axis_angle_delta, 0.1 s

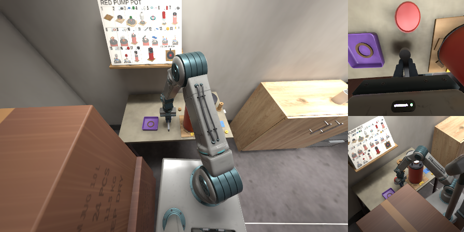R 479 213 776, -11 0 -99, 9 -100 0, 13. Base. Head 2 54. Camera -3 153 1512, 58 2 -81, 4 -100 0

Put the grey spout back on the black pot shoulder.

position: 0.0 -0.3 5.3; rotation: -0.31 0.95 -0.01 0.3; gripper: 0.8
base: 0.0 0.0 0.0
